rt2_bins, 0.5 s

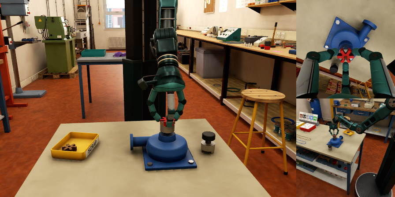R 510 -342 125, 0 0 -100, -87 49 0, 43, tips 0 -31 152, 25 15 152, -26 15 152. Base. Camera 1070 -798 403, -79 54 -29, 57 82 0

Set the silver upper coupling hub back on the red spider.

0 132 150 155 117 109 160 116 128 120 128 134 132 128 121 132 128 128 128 128
